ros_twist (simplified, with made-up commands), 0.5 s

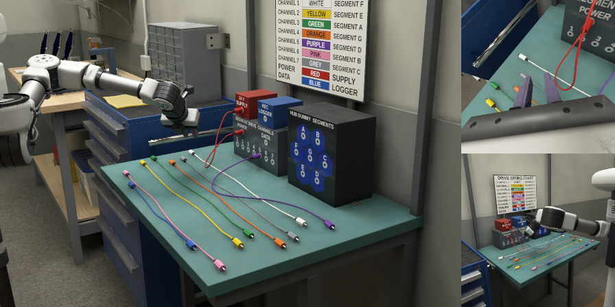R 694 372 117, 32 64 -70, 90 -44 0, 23. Base. Camera 569 -1188 563, 15 94 -32, 98 -17 -4

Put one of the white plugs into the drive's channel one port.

twist: {linear: {x: -0.023, y: 0.130, z: -0.003}, angular: {x: -0.01, y: -0.01, z: 0.70}}
gripper: {position: 0.023}
cmd_vel: {linear: {x: 0.000, y: 0.000}, angular: {z: 0.000}}
